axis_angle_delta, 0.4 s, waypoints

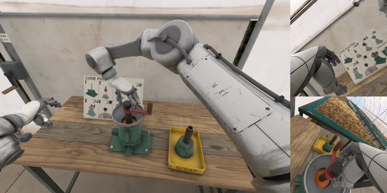R 630 0 1150, 0 1 -100, -53 -85 -1, 52, tips 13 17 134, 24 85 135, 7 85 135, -11 86 132. L 635 335 1122, 54 -15 -83, -80 21 -56, 69, tips 12 -8 134, 25 -94 135, 6 -94 135, -11 -94 131. Base. Head -9 36. Camera 143 -9 1538, 80 -12 -58, -15 -99 0

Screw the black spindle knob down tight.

right position: 0.0 -0.1 0.1; rotation: -0.01 0.00 1.00 52.1; gripper: 5.2; thumb: 0.0 0.0 0.0; middle: 0.0 0.0 0.0; ring: 0.0 0.0 0.0
left position: 0.0 0.0 0.0; rotation: 0.98 0.21 0.05 0.1; thumb: 0.0 0.0 0.0; index: 0.0 0.0 0.0; middle: 0.0 -0.1 0.0; ring: 0.0 0.0 0.0
base: 0.0 0.0 0.0
